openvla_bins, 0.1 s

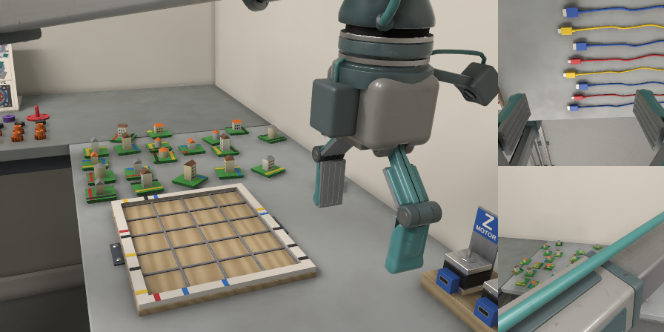R 91 55 387, -2 93 38, 35 36 -86, 96. Base. Camera 404, 2 -93 -38

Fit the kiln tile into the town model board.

128 127 133 128 126 127 149 128 128 128
